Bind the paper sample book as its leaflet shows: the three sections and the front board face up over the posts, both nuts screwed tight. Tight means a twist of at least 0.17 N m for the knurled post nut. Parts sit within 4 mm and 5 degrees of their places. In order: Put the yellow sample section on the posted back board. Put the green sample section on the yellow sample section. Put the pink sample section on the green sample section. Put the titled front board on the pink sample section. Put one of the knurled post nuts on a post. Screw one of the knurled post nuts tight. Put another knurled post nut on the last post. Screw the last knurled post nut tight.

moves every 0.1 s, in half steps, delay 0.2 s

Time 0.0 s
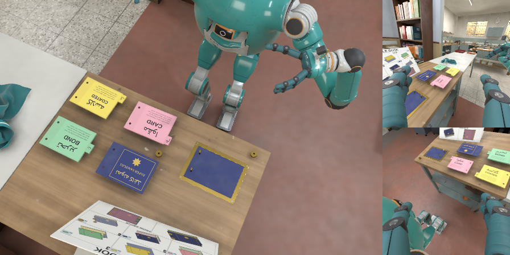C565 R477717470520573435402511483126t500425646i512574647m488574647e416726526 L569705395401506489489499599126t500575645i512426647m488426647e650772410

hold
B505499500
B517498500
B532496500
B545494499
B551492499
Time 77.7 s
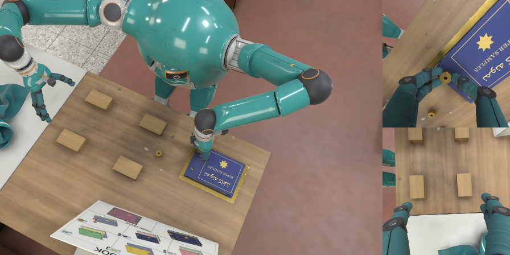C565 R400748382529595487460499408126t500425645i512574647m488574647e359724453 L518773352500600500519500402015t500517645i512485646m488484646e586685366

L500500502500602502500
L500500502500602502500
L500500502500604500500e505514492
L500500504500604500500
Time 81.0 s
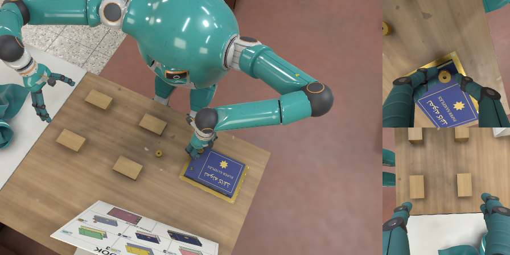C565 R400748382529595487460499408126t500425645i512574647m488574647e359724453 L519773353500600500580500560030t500524645i512476647m488477647e591695362

L500500500500420500500
L500500500500402500500
L498498502500398500500
L498498500500398498500
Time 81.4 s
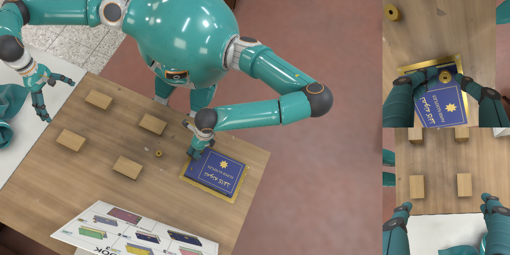C565 R400748382529595487461499408126t500425645i512574647m488574647e359724453 L519773353500600500557500582031t500525645i512476647m488476647e591695361

L500498500500398498500e498498500
L500500500498398500500
L500500500498398500500
L498500500500398500500
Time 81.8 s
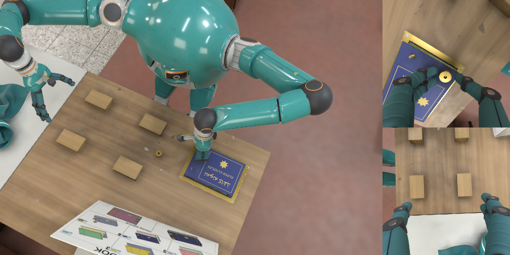C565 R400748382529595487460499408126t500425645i512574647m488574647e359724453 L518772353500600500483500599031t500525645i512476647m488476647e590694362

L498500500500398500500
L498500498500398500500e498496500
L498500498500398500500
L500500498500398500500
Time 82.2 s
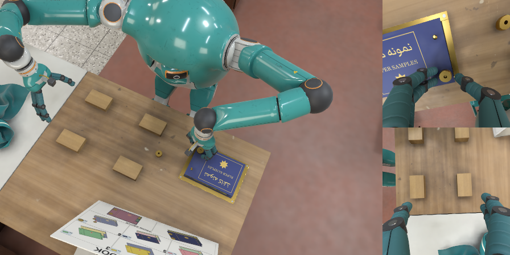C565 R400748382529595487460499408126t500425645i512574647m488574647e359724453 L518773353500600500419500558031t500525645i512476647m488476647e589692363

L500500500498398498500
L500500500500398498500e496494502
L500500500500398500500
L500500498500398500500
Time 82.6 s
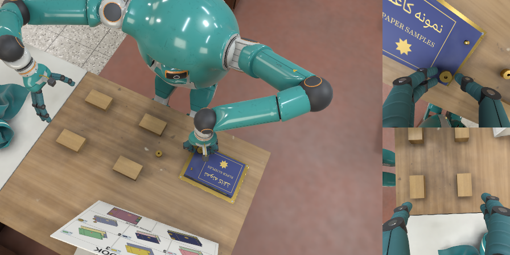C565 R400748382529595487460499408126t500425645i512574647m488574647e359724453 L518773352500600500401500485031t500525645i512476647m488476647e588690363

L500500500500398500500
L500500500498398500500e498494504
L502500500500398498500
L502500498500398498500
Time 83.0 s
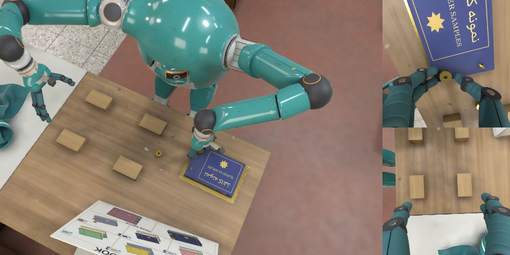C565 R400748382529595487460499408126t500425645i512574647m488574647e359724453 L518773352499600500441500419031t500525645i512476647m488476647e587688364

L500500500500398500500
L500500500500398500500e497490506
L502500500500398498500
L502502500500398498500
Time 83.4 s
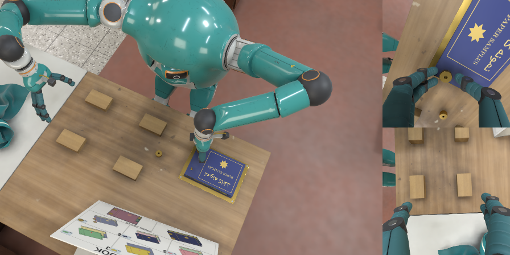C565 R400748382529595487460499408126t500425645i512574647m488574647e359724453 L518773352500600500514500401031t500525645i512476647m488476647e586686365

L500502502498398500500t500496500i500504500m500504500e495488508
L500500502498398500500t500495500i500505500m500505500
L502500500500406500500t500495500i500505500
L500500500500442500500t500495500i500505500m500505500
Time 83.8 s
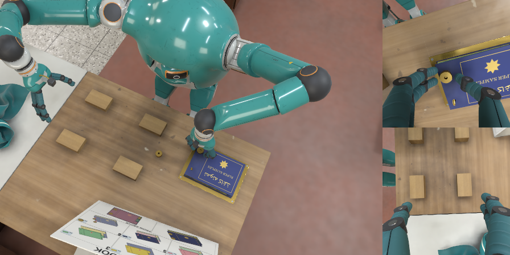C565 R400748382529595487460499408126t500425645i512574647m488574647e359724453 L518773352500600500580500440030t500524645i512477647m488477646e585683367

L500500500500480500500t500495500i500505500m500505500
Lt500498500i500501500m500501500
Lt500495498i500503499m500503499
L500500502500508500500t500491496i500505497m500506497
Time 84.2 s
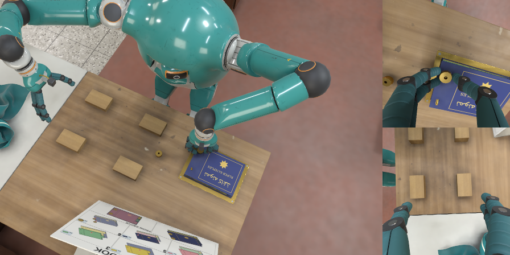C565 R400748382529595487460499408126t500425645i512574647m488574647e359724453 L519773352500600500598500481019t500519646i512483647m488483647e584681368

L498500500500546500500t500489495i500507497m500508497
L498500500500586500500t500488495i500508497m500509497e509518489
L498500500500602500500m500509497
L498500500502606500500t500490496i500507498m500508497
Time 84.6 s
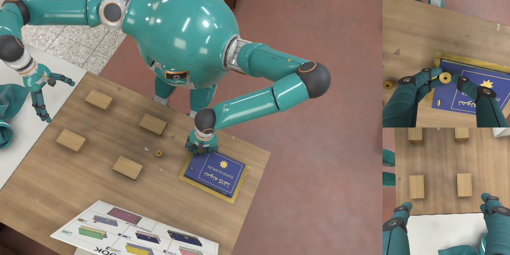C565 R400748382529595487460499408126t500425645i512574647m488574647e359724453 L519773352500600500594500467016t500517645i512484646m488484646e584681368

L498500500502608500500t500488496m500509497
L500500500500606502500t500489496m500507497
L498500500500606502500t500488496i500507498m500508498e509516493
L498500502500608500500t500488495m500509497
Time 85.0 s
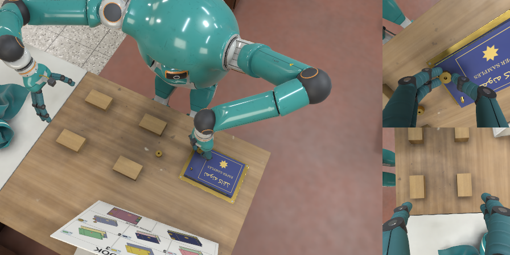C565 R400748382529595487460499408126t500425645i512574647m488574647e359724453 L518773352500600500542500409015t500517645i512485646m488484646e586685366

L498500502500608500500
L500500502500606500500
L500500502500606500500e507514493
L500500502500608500500t500491497i500506498m500507498
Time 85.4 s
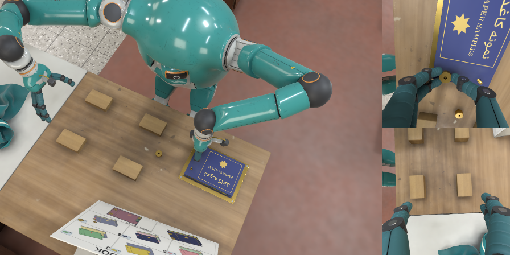C565 R400748382529595487460499408126t500425645i512574647m488574647e359724453 L518773352500600500463500407015t500517645i512485646m488484646e587688364

L500500502502608500500t500497499i500502499m500502499
L500500502502600500500t500501500i500499500m500499500
L500500502500560500500t500502500i500498500m500498500
L500500502500520500500t500503500i500497500m500497500
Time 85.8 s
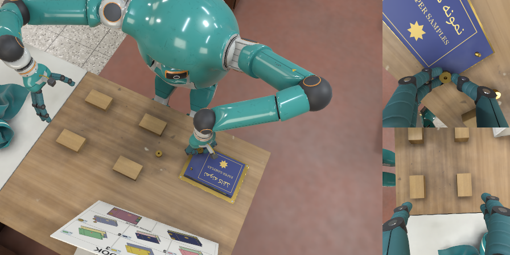C565 R400748382529595487460499408126t500425645i512574647m488574647e359724453 L518773352500600500407500464016t500517645i512485646m488484646e588690363

L500500500500504500500t500504500i500496500m500495500
Lt500505500i500494500m500495500
hold
L500500500500492500500t500502500
